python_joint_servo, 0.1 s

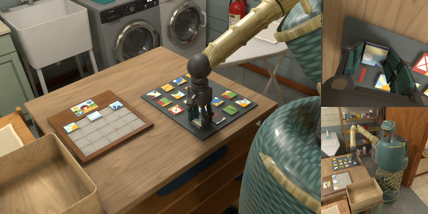R joints 133 42 47 131 109 63 -17, 544 -144 30, 0 0 -100, 100 -1 0, 58. Torso joints 518. Base. Camera -112 534 794, 64 -48 -59, -65 -76 -8
arm.servo_j([2.330, 0.725, 0.829, 2.283, 1.902, 1.104, -0.292])
arm.gripper.move(0.058)
torso.move(0.518)
base.move(0.000, 0.000, 0.000)

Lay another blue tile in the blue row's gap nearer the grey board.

arm.gripper.move(0.049)
